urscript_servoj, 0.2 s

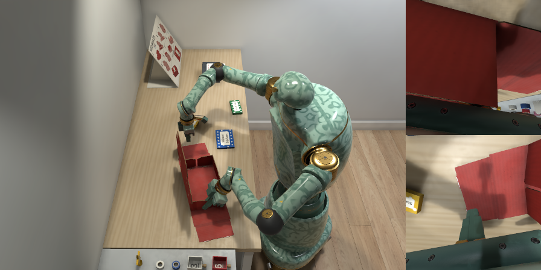R joints 104 49 -94 99 121 -103 84, 541 -254 70, 0 0 -100, 1 100 0, 0. L joints 98 35 -104 119 67 -91 121, 545 120 24, 58 -1 -81, 2 100 0, 2. Torso joints 208. Base. Camera 745 1021 1389, -15 -69 -71, -97 23 -2
servoj([1.8118, 0.8515, -1.6444, 1.7364, 2.1098, -1.7983, 1.4619]) # right
rq_move(255) # right
servoj([1.7019, 0.6133, -1.8234, 2.0739, 1.1623, -1.5924, 2.1057]) # left
rq_move(249) # left
set_torso([0.208])
set_base([0.000, 0.000, 0.0000])

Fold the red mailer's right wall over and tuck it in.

servoj([1.7345, 0.9296, -1.6364, 1.7291, 2.0300, -1.7425, 1.3577]) # right
servoj([1.6899, 0.6162, -1.8285, 2.0677, 1.1391, -1.5768, 2.0957]) # left
rq_move(255) # left
set_base([0.000, 0.000, -0.0003])
